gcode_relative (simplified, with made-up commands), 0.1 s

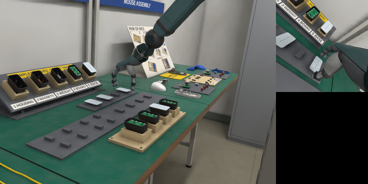R 56 -705 34, 0 -1 -100, -2 -100 1, 69, tips 15 5 124, 23 89 126, 7 89 125. Base. Camera 961 -168 310, -85 -44 -28, -48 88 8

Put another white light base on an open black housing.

G91 G1 X-0.6 Y0.3 Z-3.4 A0.0 B0.0 C0.0 S69.1
